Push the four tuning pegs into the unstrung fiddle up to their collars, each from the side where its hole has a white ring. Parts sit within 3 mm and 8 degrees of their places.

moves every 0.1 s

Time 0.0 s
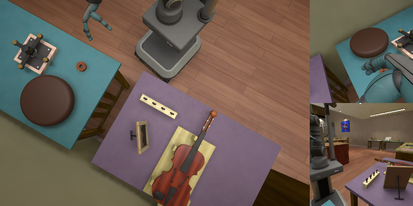C585 R442688339543559432410537475081t513490603i518589604m503590605e521649400

R499500500
B499502500
B497509500
B494518500
B491527500
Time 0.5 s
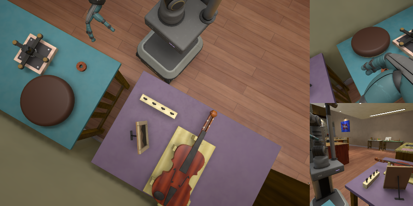C585 R446688337543559432410537475081t513490603i518589604m503590605e524649398

B489536499
B486544499
B484551499
B481556500
B480561500
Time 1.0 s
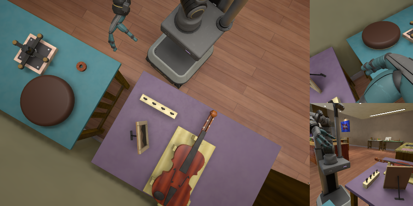C585 R471688327543559432410537475081t513490603i518589604m503590605e547649388

B479565499
B478568499
B478569499
B478568499
B478567499
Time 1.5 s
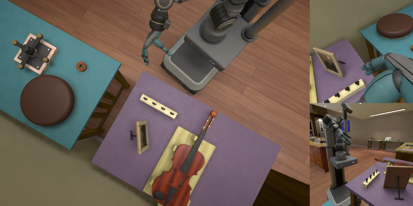C585 R501688313543559432410537475081t513490603i518589604m503590605e580649373

B479565499
B480561499
B482556499
B484550500
B486543500
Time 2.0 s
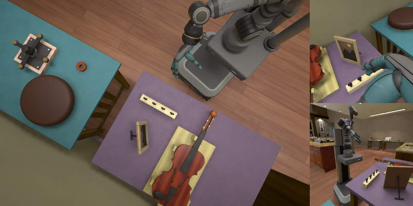C585 R533688299543559431410536475081t513490603i518589604m503590605e610649360

B488534500
B491526499
B495517500
B498508500
hold
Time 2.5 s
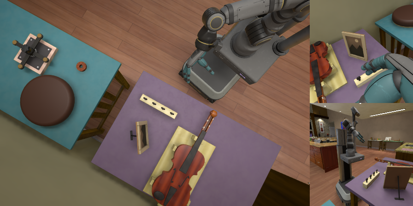C585 R542688294543559431410537476081t513490603i518589604m503590605e622649354

hold
hold
hold
R497502499502499502500t500504501i500496501m500496500
R493505498503497504500t500510501i500490501m500490500
R488511496507495507500t500511501i500488501m500488500
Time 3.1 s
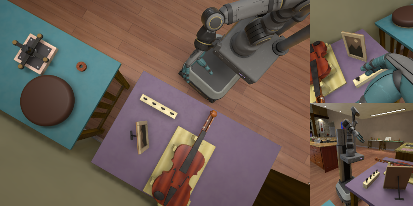C585 R541689294542560433410536475080t513493604i518585605m503586605e621649354

R483516494510492511500t500513500i500488500m500488500
R479520492513490514500t500511500i500489500m500488500
R476522491514489516500t500511500i500489500m500488500
R475523491515488517500t500512500i500489500m500488500
R475524491515488517500t500506500i500498500m500499500
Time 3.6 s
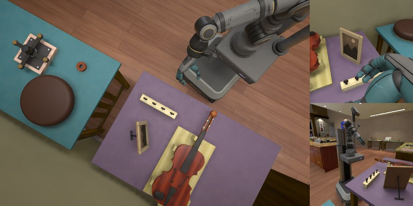C585 R534697292538577448408524468044t513511605i518567606m503567605e614649351

R475525491516488518500t501518497i500491498m500496499
R475525491516488518500t500501500i500498500m500497500
R475525490516488518500t500506499i500494499m500496499
R475525490515488517500t501515496i500488497m500491498
R475525490515488517500t500497500i500501500m500499500
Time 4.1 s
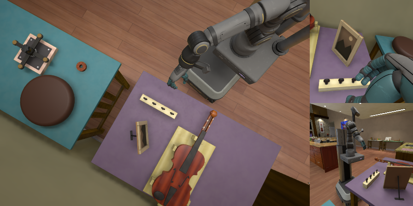C585 R525706290526591469410512458030t513520604i518561605m503563605e606651347

R476526491515488517500t500494501
R476526490516488518500
R476526490516488518500
R476526490516488518500
R476526491515488518500
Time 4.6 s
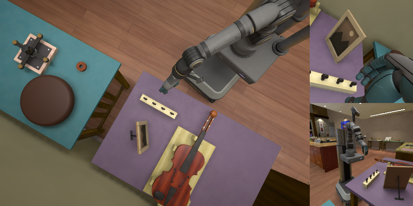C585 R514717287505600494417501444033t513517604i518562605m503562605e599653342

R477526491515488517500
R477526491515488518500
R477526491515488518500
R476527491515488518500
R476527491516488517500
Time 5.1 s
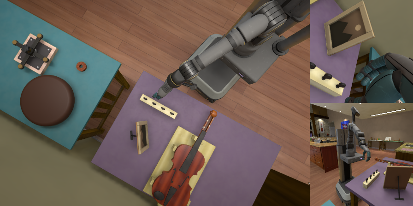C585 R504727284481597513427495431034t513516604i518562605m503562605e593656336

R476527491516488517500
R477528491516487517500
R477528492515487518500
R477528492515487518500
R477528492515488517500
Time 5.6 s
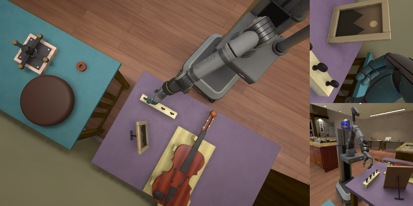C585 R494738281457586527441496420034t513516604i518562605m503562605e589662326

R479528492514489516500
R482527493513490514500
R486522495510492511500
R491517497506495508500
hold
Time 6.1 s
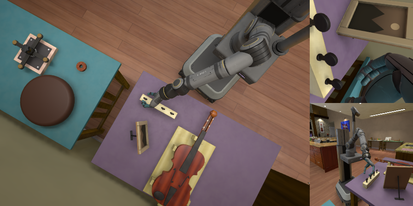C585 R487747279439572534452500413034t513516604i518562605m503562605e589672312

hold
hold
hold
hold
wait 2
R498511500t500506500i500496500m500496500
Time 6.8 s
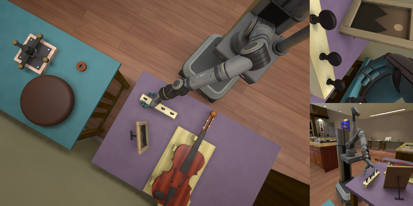C585 R487748279438571534452500412034t513516604i518562605m503562605e590673310

R497522500
R497526500i500496500m500495500
R499523500t500504500i500496500m500495500
R500514500500500500500t500504500i500496500m500496500
R500507500i500496500m500496500
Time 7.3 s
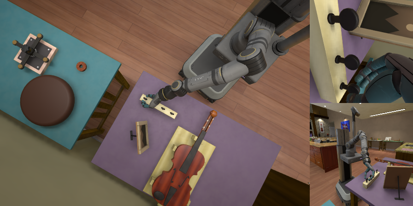C585 R486755279438571534452500412022t513523604i518557605m503556605e589678306

Rt500504500i500496500m500495500
Rt500504500i500496500
Rt500504500i500496500m500495500
Rt499504500i500496500m500495500
Rt499504500i500496500m500495500
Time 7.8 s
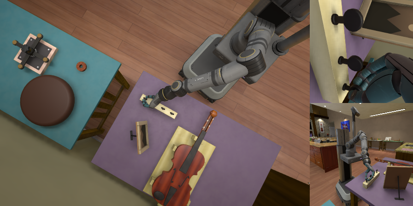C585 R486756279438571534452500412009t513529604i518551605m504549605e589679305

Rt500504500i500496500m500495500
Rt500505500i500495500m500495500
Rt500501500i500499500m500499500
Rt502515494i499492496m500496497
Rt504528485i499484491m501491494
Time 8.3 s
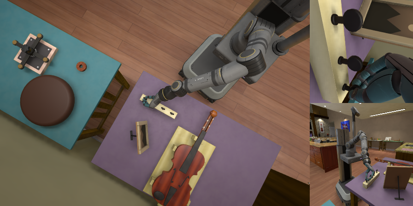C585 R486756279438571534452500412004t513531605i518548605m503546606e589679305

Rt505536477i499478487m501488492
Rt505534479i499478488m501487493
Rt506533480
hold
hold
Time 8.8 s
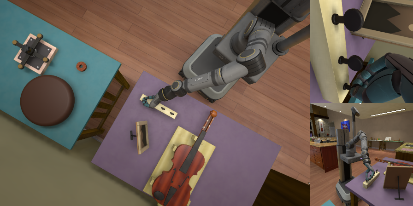C585 R486757279438571534452500412000t514533604i517547604m501545605e589679305

hold
Rt505533480
Rt504533480
hold
hold
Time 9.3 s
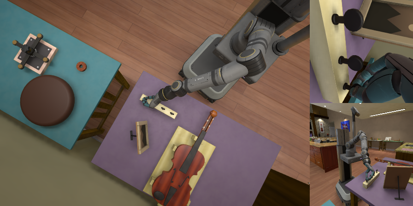C585 R486757279438571534452500412000t514533604i517547604m501545605e589679305

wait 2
R499495500
R499489500
R500477500
R501467499500500499500
R507459498499501497500
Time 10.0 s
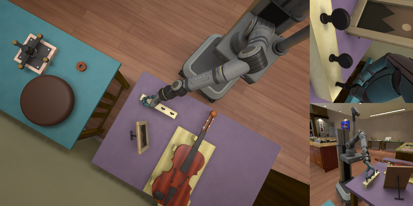C585 R486751279438571534452500412000t514533604i517547604m501545605e589675308

R514454495497502494500
R526451491495504489500
R536449488494505484500
R543451485492505480500
R544455485490504479500
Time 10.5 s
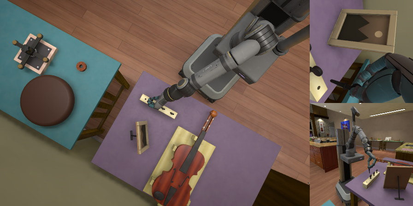C585 R496734275451581532448502415000t514533604i517547605m501545605e591663323

R541466488488501479500
R535477491485498480500
R529488494483496480500
R525494495482494481500
R522497496481494482500
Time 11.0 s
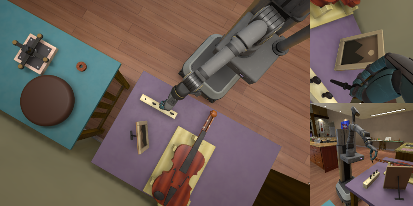C585 R510725271474595515450500414000t514533604i517547605m501545605e592657335

R521499496481493483500
R520499497480494483500
R520499497480494483500
R520499497480494483500
R520500497480493482500
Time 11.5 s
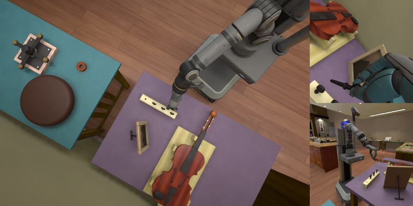C585 R519725269496599489456488411000t514533604i517547605m501545605e589656343

R520500497480493482500
R520501496480493482500
R521504494480494483500
R522510491480494483500
R524521484481495482500
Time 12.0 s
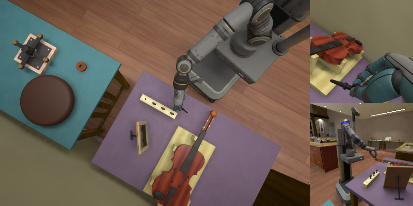C585 R527726267518593467459476412000t514533604i517547605m501545605e584659350

R526533477481495481500
R528543471482496481500
R529549468483497481500
R528546469486498484500
R525539473489498487500
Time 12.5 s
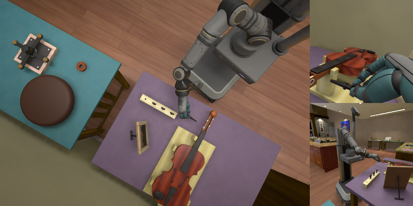C585 R538739257541575448457465417000t514533604i517547605m501545605e568672352

R520526481492499492500
R514516488
R508507494498500498500
hold
R501501499
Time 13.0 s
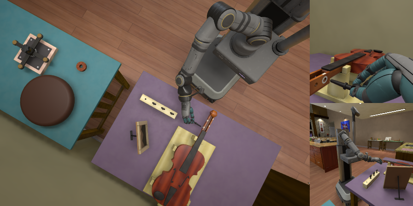C585 R545747250548566442454462419000t514533604i517547605m501545605e562680352

hold
hold
hold
R502499498500497500500
R505499496500494501500
R506499495501494501500
